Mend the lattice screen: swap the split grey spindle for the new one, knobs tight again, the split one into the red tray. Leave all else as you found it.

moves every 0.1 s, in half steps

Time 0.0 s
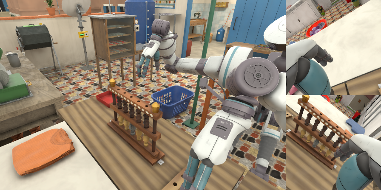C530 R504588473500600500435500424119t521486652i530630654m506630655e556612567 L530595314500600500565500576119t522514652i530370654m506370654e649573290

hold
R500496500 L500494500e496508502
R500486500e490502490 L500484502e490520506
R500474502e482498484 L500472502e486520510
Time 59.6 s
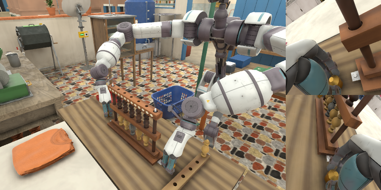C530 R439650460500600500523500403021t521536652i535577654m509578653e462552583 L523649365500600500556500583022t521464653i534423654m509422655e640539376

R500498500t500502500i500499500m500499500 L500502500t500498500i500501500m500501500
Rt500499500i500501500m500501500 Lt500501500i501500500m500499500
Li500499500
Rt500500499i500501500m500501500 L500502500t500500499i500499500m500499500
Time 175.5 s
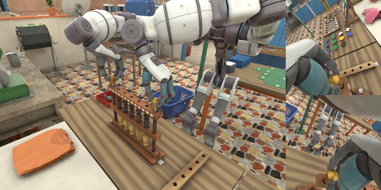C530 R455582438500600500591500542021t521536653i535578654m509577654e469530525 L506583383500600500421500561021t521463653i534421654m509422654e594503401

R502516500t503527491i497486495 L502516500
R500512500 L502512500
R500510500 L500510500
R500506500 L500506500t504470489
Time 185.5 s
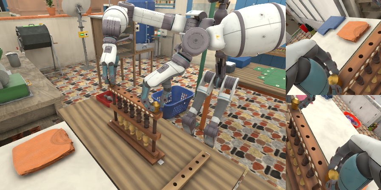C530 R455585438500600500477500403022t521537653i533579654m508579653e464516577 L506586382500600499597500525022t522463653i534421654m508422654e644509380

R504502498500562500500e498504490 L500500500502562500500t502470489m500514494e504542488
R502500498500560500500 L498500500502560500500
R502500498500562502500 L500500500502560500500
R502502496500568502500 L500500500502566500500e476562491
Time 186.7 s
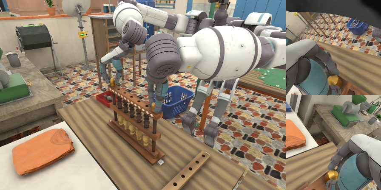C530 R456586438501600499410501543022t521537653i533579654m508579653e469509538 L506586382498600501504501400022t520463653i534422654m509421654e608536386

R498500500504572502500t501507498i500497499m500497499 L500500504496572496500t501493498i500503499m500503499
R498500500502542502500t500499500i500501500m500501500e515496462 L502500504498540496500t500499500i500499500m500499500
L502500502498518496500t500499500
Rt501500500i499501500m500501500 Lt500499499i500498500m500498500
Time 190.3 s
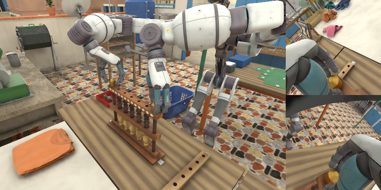C530 R455586438500600498600500491040t522527653i533588655m509588655e464535540 L506587382499600501461499592040t521472653i534411655m509412654e608510391

R502496498504408500500t500502500i500496500m500497500 L500496502498406496500t500498500i500504500m500503500e409472560
R502498500504436502500t500506500i500493500m500494500 L500494502498436496500t500495500i500507500m500506500
R502498502504464502500t500509500i500493500m500491500 L500496502498466498500t500492501i500510500m500509500e468500519
Rt500510500i500494500m500495500 L500502502500486498500t500490501i500506500m500505500
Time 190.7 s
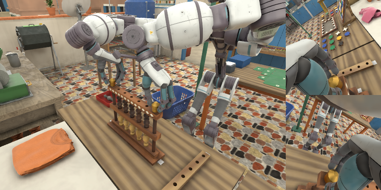C530 R456586438501600499592500540029t522532653i533582655m509582655e468533526 L506586382500600500422500562030t521468653i534418655m509418654e595507399

R500498498502496502500t500498500i500494500m500495500 Lt500502500i500506500m500505500
Rt500507498i500495498m499497498 Lt500496498i499504499m500502499
Rt502523493i498488496m499489495 L502502498500500500500t502481494i498511497m500509497
R500500500t504539485i497481493m498483492 Lt504465488i497516494m499514494
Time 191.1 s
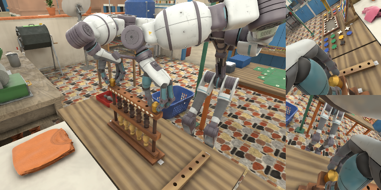C530 R456586438500600500591500542024t522535653i534579655m509578654e469533525 L506586382500600500420500561024t521466653i534422655m509422654e594507400

R500498500500516500500t504537486m499484493 L500500500500516500500t505457482i497520492m499517492
R502498500500556500500i497480493m499483493e483500548 L502500500500556500500t505459483e542476483
R502498500498590500500t504538485i497479493m500483493 L502500498500590500500i497521493
R502500502498602500500t504539484i497478492m500482492e470502607 L502500498500604500500t505462485i497520493m499516493e585466468
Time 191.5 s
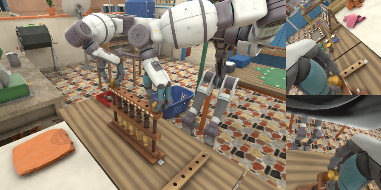C530 R455586438499600501600501506021t522536653i534578655m508577653e466534534 L506586382501600500447500585021t521464653i534423654m509423653e601504397

R502500500498606498500t504537485i497480493m500484493 L502500498500606502500t505464487i497518494m499515494
R502500500498606498500t505535487i497483494m499485494e479492624 L502500498502604502500t505468489i497516494m499513495e603488460
R502500500496604500500t505531489i497485495m499487495 L502500498502602500500t504472491i497514495m499511496
R502500500496598500500t505529490i497486495m499488495e494480608 L502502498502598502500t504475492i497513495m500510496e601514462
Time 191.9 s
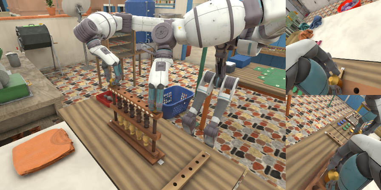C530 R455586438499600501576501435021t520535653i534577654m509577654e462532558 L506586382501600500521500598021t521465653i534423655m508423654e621501389

R502500500496592498500t505527492i497487496m499489496 L502502500502594502500t503477493i497512496m500509496
R502500500496582498500t505525492i497488496 L502502500502584502500e581526472
R502500500498574500500t505524492i498488496m500490496 L502502500502576502500t502475492i498515495m500510496e562512483
R502500500498570500500t505524493i498488496 L502502500502572502500t503471491i498516495m500512496e554510487
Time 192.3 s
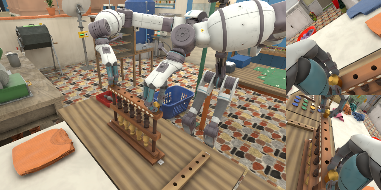C530 R455586438500600501523501403022t521535653i534578655m508577654e462526573 L506586382501600499574500567022t522464653i534422655m509422654e637504383

R504500500498566502500t505526492i498487496 L502500500502568502500t503469489i497517494m499513495
R504500500498564502500t505528490i498486495m500489495e510456516 L502502500502564502500
R504500500500564500500m499488495 L500502500502564502500t503471490
R504500500500562500500t506529490i497485495e504482496 L500502500502564500500e512542486
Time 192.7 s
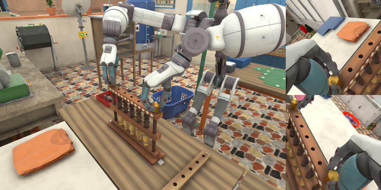C530 R455586438501600500475500403022t520536652i535578655m509578654e464517577 L506586382500600499597500524021t521464653i534422655m508422654e644511380

R504500498500560502500t506530490m499486495e498510490 L500502500502562500500e502538488
R504500500500560502500i497484494 L500502500502560500500
R502500500500562502500 L502502500502562500500t503472491i498516495m500512495
R504500498502566502500t506529490 L502502500502568500500e472562491
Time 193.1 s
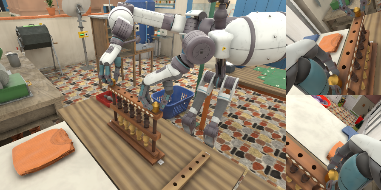C530 R455586438500600499435500424021t521536653i534578655m508578654e464517573 L506586382500600499598500479021t521464653i534422655m508423654e644521378

R502500498502572502500 L500502500502572498500
R502500498502578500500e508474428 L500502502502578498500
R502500498502586500500t506528491i497485495m500488495 L500502502502586498500t503474491i497515495m500511495e422544510
R502500498502594502500 L502502502500594498500
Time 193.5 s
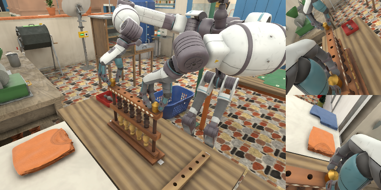C530 R455586438501600499404501472021t521536653i534578654m508578654e465513560 L506586382499600500570500429021t521464653i535422655m508422654e632532378

R500500498504600502500e519482388 L500502502500600498500t504475492m500511496e383522529
R500500498504604502500 L500502502500604498500t504474491
R500502498504606502500e529488389 L500502502498604496500t504473491i497515495m500512495e373500551
R500500500502596502500t503519495i498490497m500492497e536472401 L502500502498594496500t503482495i498510497m500508497
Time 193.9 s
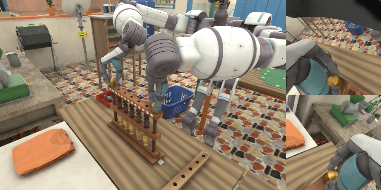C530 R456586438500600499411501545022t521536653i534578654m508577654e469510538 L506586382498600501502501400022t520464653i534423655m509422654e607536386

R500500500502568502500t501504499i500498499m500498499e532470431 L502500502498568496500t501496499i500502499m500502499
R500500500504538500500t501500500i500501500m500501500e523476459 L502500502498538496500t500501500i500499500m500499500
R500500500502516500500t501500500 L502500502496516496500
Rt501500500i500501500m500501500 Li500499500m500498500
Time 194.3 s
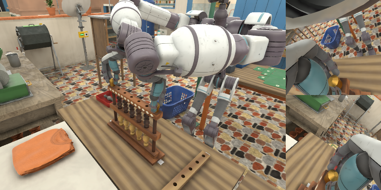C530 R456586438500600499431500572026t521533653i534580655m508579654e473505528 L506586382499600501468501405026t520468653i534422655m509421654e597535392

Rt501500500i500501500m500501500 Lt500499500i500498500
R500500500502500500500t500497500i500504500m500504500 Lt501502500i500496500m500496500
Rt500493500i499509500m500509500 Lt501506500i500491500m500493500
Rt500492500 Lt502507499m500493500
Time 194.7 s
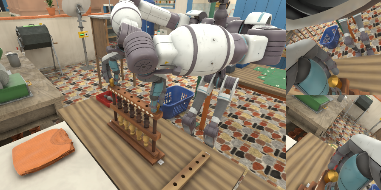C530 R456586438500600500431500573033t521530653i534584655m509584654e474505528 L506586382500600500468500405033t520470653i534417655m509417654e596535392

Rt500497500i500504500 Lt501504500i499495500
Lt501500500
R500500500500478500500 L500500500500476500500
R500500500500436500500t500501500e489484552 L500502498500436500500t500498500e565502465
